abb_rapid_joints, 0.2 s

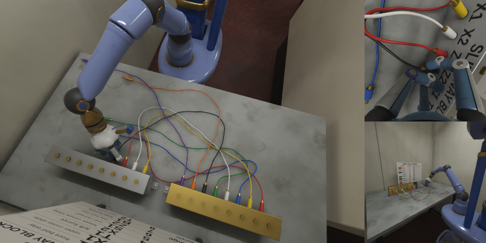R joints 5 35 -13 77 37 55 -30, 676 -50 47, 38 29 -88, 92 -12 37, 19, tips 0 28 100, 13 3 131, -12 3 131. Torso joints 397. Base. Camera 701 199 676, -34 -9 -94, -30 96 2
MoveAbsJ [4.8,35.0,-13.3,77.5,37.3,55.0,-29.5], vmax, fine, tool0;
g_MoveTo 19.2;
Set_thumb [0.0,27.6,100.1];
Set_index [12.5,3.0,131.3];
Set_middle [-12.1,2.6,131.1];
Set_torso [397.2];
Set_base [0.0,0.0,0.0];

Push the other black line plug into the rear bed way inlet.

MoveAbsJ [4.8,35.5,-13.2,76.8,37.6,54.6,-29.2], vmax, fine, tool0;
g_MoveTo 4.4;
Set_index [4.8,4.1,127.6];
Set_middle [-4.3,3.6,127.4];
